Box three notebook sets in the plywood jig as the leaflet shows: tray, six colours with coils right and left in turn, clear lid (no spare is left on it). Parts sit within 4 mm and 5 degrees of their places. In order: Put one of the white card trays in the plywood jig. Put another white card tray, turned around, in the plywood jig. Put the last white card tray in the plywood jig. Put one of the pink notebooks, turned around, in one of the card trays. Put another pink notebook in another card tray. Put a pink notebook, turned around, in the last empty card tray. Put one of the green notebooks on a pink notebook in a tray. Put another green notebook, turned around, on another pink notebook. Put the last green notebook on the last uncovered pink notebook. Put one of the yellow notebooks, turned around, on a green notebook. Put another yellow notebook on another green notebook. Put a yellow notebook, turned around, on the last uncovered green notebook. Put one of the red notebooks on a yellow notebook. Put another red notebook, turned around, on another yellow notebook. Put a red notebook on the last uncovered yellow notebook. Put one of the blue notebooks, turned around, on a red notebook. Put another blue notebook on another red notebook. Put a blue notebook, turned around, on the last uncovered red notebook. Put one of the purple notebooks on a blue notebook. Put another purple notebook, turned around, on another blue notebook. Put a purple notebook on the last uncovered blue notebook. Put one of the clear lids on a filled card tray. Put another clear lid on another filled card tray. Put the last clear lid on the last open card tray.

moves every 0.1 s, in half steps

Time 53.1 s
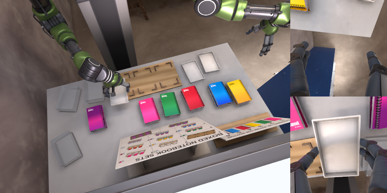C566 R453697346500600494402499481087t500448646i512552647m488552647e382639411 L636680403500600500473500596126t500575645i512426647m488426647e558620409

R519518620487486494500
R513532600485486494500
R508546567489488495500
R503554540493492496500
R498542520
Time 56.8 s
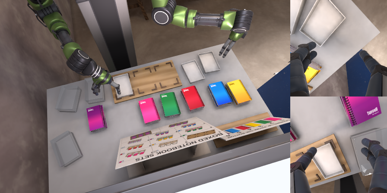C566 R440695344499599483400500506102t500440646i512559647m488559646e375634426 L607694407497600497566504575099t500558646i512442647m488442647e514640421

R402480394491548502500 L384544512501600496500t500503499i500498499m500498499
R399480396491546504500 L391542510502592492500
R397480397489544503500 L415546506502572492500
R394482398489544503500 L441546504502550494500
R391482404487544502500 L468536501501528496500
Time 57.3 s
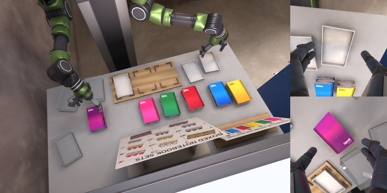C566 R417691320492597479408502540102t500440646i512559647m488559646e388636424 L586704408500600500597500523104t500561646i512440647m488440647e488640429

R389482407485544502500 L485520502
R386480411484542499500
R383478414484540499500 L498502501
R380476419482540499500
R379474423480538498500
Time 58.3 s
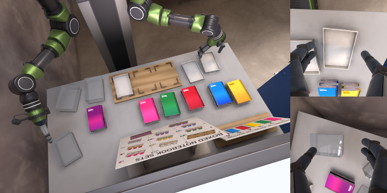C566 R375682290481591464438518577102t500440646i512559647m488559646e398640407 L585706408500600500598500520104t500561646i512440647m488440647e486639430

hold
hold
hold
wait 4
R502498501
hold
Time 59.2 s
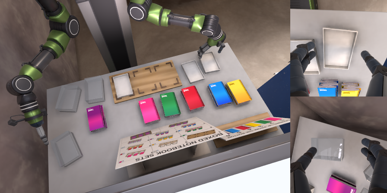C566 R373682289480591463439519577102t500440646i512559647m488559646e398640406 L585706408500600500598500520104t500561646i512440647m488440647e486639430

hold
hold
L503512488500502500500
L507528477
L508544473
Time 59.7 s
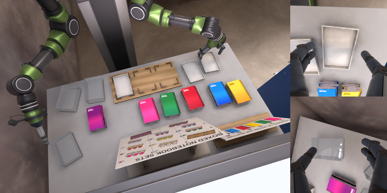C566 R373682289480591463439519577102t500440646i512559647m488559646e398640406 L585708407500600500598500519104t500561646i512440647m488440647e487640430

R499500502 L507554477
L503552488
L502542494
L500526500
hold
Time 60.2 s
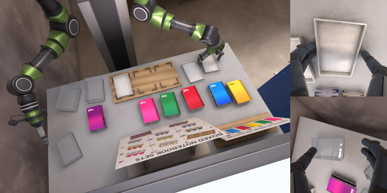C566 R373682289480591463439519577102t500440646i512559647m488559646e398640406 L586717404500600500598500519104t500561646i512440647m488440647e491640429

hold
Lt500496500i500504500m500504500
Lt500488500i500512500m500512500
Lt500491500i500506500m500506500
Lt500496500i500503500m500503500
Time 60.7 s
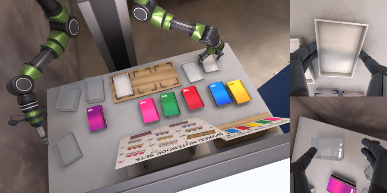C566 R373682289480591463439519577102t500440646i512559647m488559646e398640406 L586717404500600500598500519090t500554645i512446646m488446646e491640429

Lt500494501i500505501m500505501
Lt500492501i500508501m500508501
Li500507501
Lt500491500i500508500m500508500
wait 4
L500476500
L498450499
L492428498499496502500
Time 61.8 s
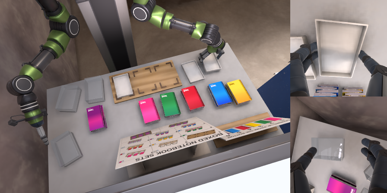C566 R373682289480591463439519577102t500440646i512559647m488559646e398640406 L586713404500600500598500519087t500552646i512448647m488448647e490640429

L481422492497486503500
L461432478493466508500
L437450465492446512500
L418470451490426512500
L406486443491410508500
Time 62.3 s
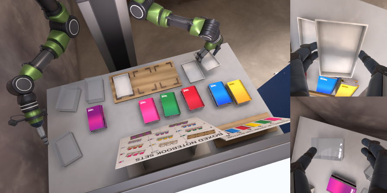C566 R373682289480591463439519577102t500440646i512559647m488559646e398640406 L578702398496600496590506543087t500552646i512448647m488448647e488640432

L398496437490402505500
L390500433491400504500
L383502430488402505500
L378502431486406504500
L379504436482410505500
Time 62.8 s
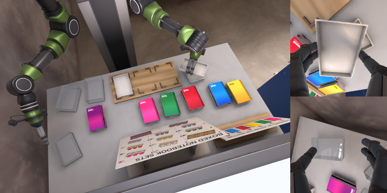C566 R373682289480591463439519577102t500440646i512559647m488559646e398640406 L553702382501599484538514591087t500552646i512448647m488448647e488639438

L382506441478414504500
L387506451476414505500
L391506460475414507500
L394504469476412510500
L396502478482410513500
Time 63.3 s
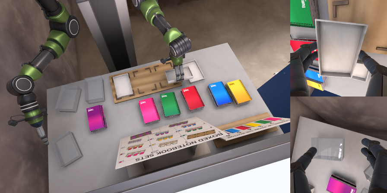C566 R373682289480591463439519577102t500440646i512559647m488559646e398640406 L534703373512596473485529595087t500552646i512448647m488448647e489637447

L396500486490408520500
L393500494497406524500
L392498498504404528500
L393494502510404530500
L397490503514402529500
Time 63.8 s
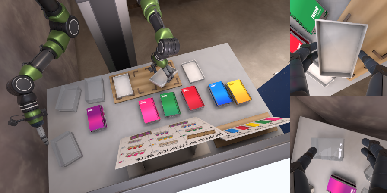C566 R373682289480591463439519577102t500440646i512559647m488559646e398640406 L513703371515597480427525564087t500552646i512448647m488448647e493636453

L401486503515400527500
L406486502514398525500
L410488501510398524500
L419498499508406523500
L431510501506418523500
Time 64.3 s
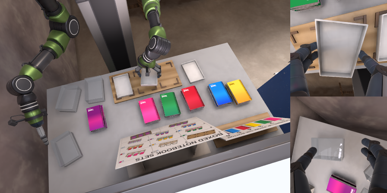C566 R373682289480591463439519577102t500440646i512559647m488559646e398640406 L493701371507600498400507498087t500552646i512448647m488448647e497635457

L450528500503438518500
L466542501500458513500
L483536501
L494522500499490504500
hold
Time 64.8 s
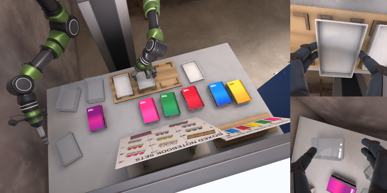C566 R373682289480591463439519577102t500440646i512559647m488559646e398640406 L487707371500600500403500474087t500552646i512448647m488448647e499634460

hold
hold
hold
L499520502
L500538500
L500546500
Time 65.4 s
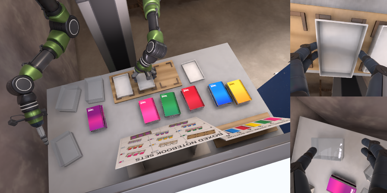C566 R373682289480591463439519577102t500440646i512559647m488559646e398640406 L487710371500600500403500474087t500552646i512448647m488448647e498634459

L500540500t500493500i500505500m500505500
L499526502t500498500i500502500m500502500
Lt500501500i500499500m500499500
Lt500502500i500498500m500498500
Lt500503500i500497500m500497500
Lt500504500i500496500m500496500
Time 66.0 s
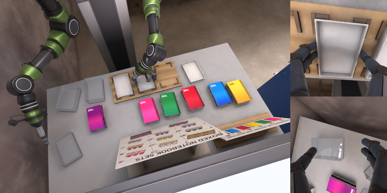C566 R373682289480591463439519577102t500440646i512559647m488559646e398640406 L487715371500600499403500474092t500555645i512446647m488446647e499635458

Lt500506500i500495500m500495500
Lt500504500
hold
hold
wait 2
L500474500
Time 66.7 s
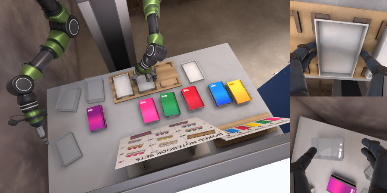C566 R373682289480591463439519577102t500440646i512559647m488559646e398640406 L487715371500600499403500474101t500560645i512441647m488441647e499635458

L502448501501502498500
L507426504497514495500
L514422508495530490500t500501500i500499500m500499500
L526436512490554485500
L538456513488574478500t500501500i500499500m500499500
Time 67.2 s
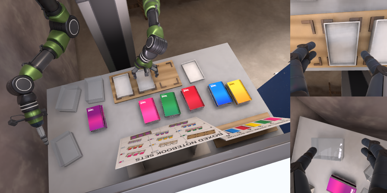C566 R373682289480591463439519577102t500440646i512559647m488559646e398640406 L490701372505600495400505493102t500560646i512441647m488441647e498634461

L548474514486588477500
L554488516486598475500
L561496520488602478500
L567500521488604478500
L574504519490604476500
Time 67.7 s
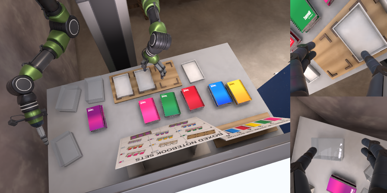C566 R373682289480591463439519577102t500440646i512559647m488559646e398640406 L502699374512597477420523556103t500561646i512441647m488441647e495633461

L578508519494604477500
L579514515500604477500
L582520511504604478500
L585522510512604481500
L588522511518604482500
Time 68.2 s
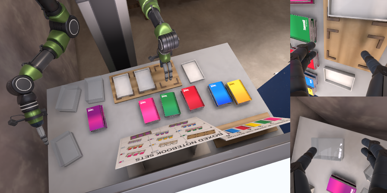C566 R373682289480591463439519577102t500440646i512559647m488559646e398640406 L518702377506595471482530594103t500561646i512441647m488441647e490634458

L594516515525602484500
L599510518529600488500
L604502522531598492500
L609496527532598497500
L608492531531600501500
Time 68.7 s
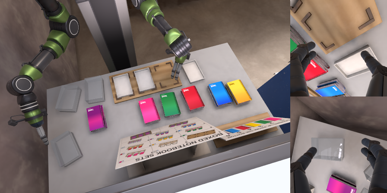C566 R373682289480591463439519577102t500440646i512559647m488559646e398640406 L538704381495599489549512586103t500561646i512441647m488441647e489637447

L606490537529602502500
L599492539527600500500
L591498539525594499500
L573512534522578496500
L555522524516558496500
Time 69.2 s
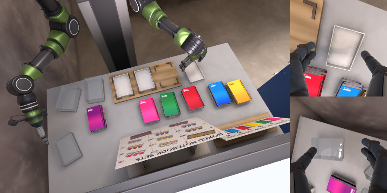C566 R373682289480591463439519577102t500440646i512559647m488559646e398640406 L556704389493599511591502541103t500561646i512441647m488441647e488639441

L533520516509534496500
L517514507503518497500
hold
hold
L499500502
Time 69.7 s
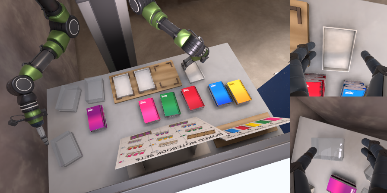C566 R373682289480591463439519577102t500440646i512559647m488559646e398640406 L559706390496599514595500531103t500561646i512441647m488441647e488639440

hold
L501508498
L503524490
L503540488
L503550488
L502550492
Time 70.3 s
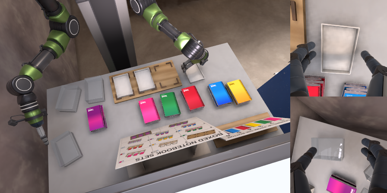C566 R373682289480591463439519577102t500440646i512559647m488559646e398640406 L559711388496599515595500531103t500561646i512441647m488441647e489639439

L499544496
L498532499
hold
hold
hold
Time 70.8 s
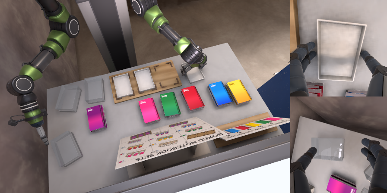C566 R373682289480591463439519577102t500440646i512559647m488559646e398640406 L559718388496599514595500531103t500561646i512441647m488440647e491639437

Lt500492500i500508500m500508500
Lt500488500i500512500m500512500
Lt500499500i500501500m500501500
Lt500496500i500503500m500504500
Lt500492501i500506501m500505501
Lt500489500i500508500m500508500
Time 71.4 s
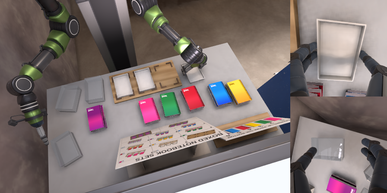C566 R373682289480591463439519577102t500440646i512559647m488559646e398640406 L559718388496599514595500531090t500553646i512447647m488446646e491639437

L499500502500502500500i500508500m500509500
Li500509500
Lt500492500
Lm500508501
hold
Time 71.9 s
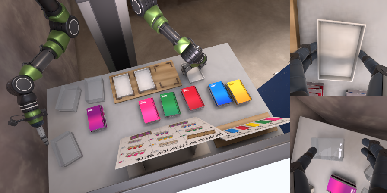C566 R373682289480591463439519577102t500440646i512559647m488559646e398640406 L559718388496599514595500530087t500552645i512448647m488448646e491639437

hold
L499476502
L499450502
L496422499498498499500
L492410493496498499500
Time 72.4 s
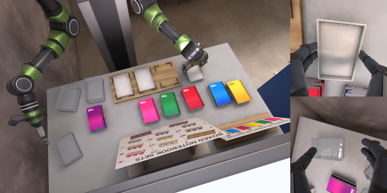C566 R373682288480591463439519577102t500440646i512559647m488559646e398640406 L559711387496599514595500530087t500552645i512448647m488448647e490639439

L476418481492496498500
L459436469488494497500
L432454461487496496500
L404468464487498496500
L384478477488502497500
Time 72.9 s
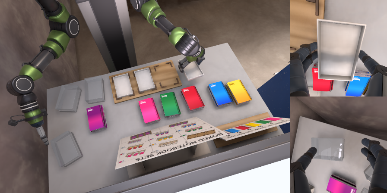C566 R373682288480591463439519577102t500440646i512559647m488559646e398640406 L550699381498600507595499533087t500552645i512448646m488448647e489638445

L371486494492504498500
L371496508499506502500
L380504517509508505500
L403522518515506506500
L427538516517506507500
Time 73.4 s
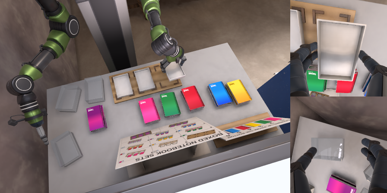C566 R373682289480591463439519577102t500440646i512559647m488559646e398640406 L525698381499600508596499529087t500552645i512448646m488448647e496635457

L455552512513504506500
L475556507
L488542505
L494524505501500502500
hold
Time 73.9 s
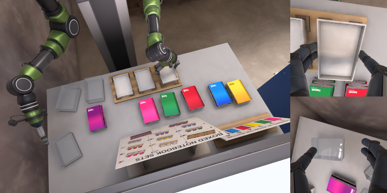C566 R373682288480591463439519577102t500440646i512559647m488559646e398640406 L519707383497599514596499527087t500552645i512448646m488448647e499636455

L499502502
hold
hold
L500518500498500499500
L498536499496500501500
L498544501
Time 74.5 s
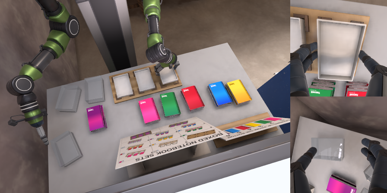C566 R373682289480591463439519577102t500440646i512559647m488559646e398640406 L519710383496599513596500527087t500552645i512448646m488448647e499636455

L498538501t500493500i500506500m500505500
L499524502t500498500i500502500m500502500
Lt500501500i500499500m500499500
Lt500502500i500498500m500498500
Lt500503500i500497500m500497500
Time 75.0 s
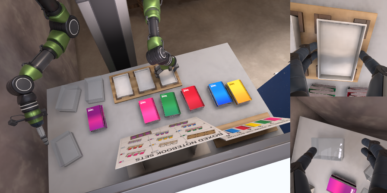C566 R373682289480591463439519577102t500440646i512559647m488559646e398640406 L519715383496599512596501527091t500554645i512446646m488446647e499636454

Lt500504500i500496500m500496500
Lt500506500i500495500m500493500
Lm500493500
Lt500502500m500494500
Lm500500499
Lm500502500
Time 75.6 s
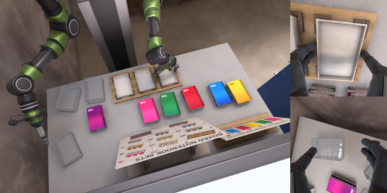C566 R373682289480591463439519577102t500440646i512559647m488559646e398640406 L519715383496599512596501527102t500560645i512442646m488440646e499636454

hold
hold
L500476500
L500452500
L498428493
L494418484498502499500t500499500i500501500
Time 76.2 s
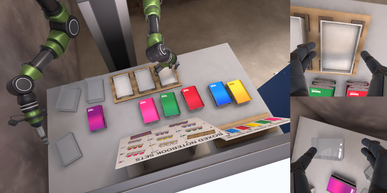C566 R373682289480591463439519577102t500440646i512559647m488559646e398640406 L519707382496599512596501527102t500560645i512442646m488441647e499636455

L486428463496500499500t500495501i500503501m500503501
L477446441494500498500t500498500i500501500m500502500
L466466415492500498500t500496500i500503500m500503500
L455480397490500497500t500501500i500500499m500501500
L448486385490500497500i500499500
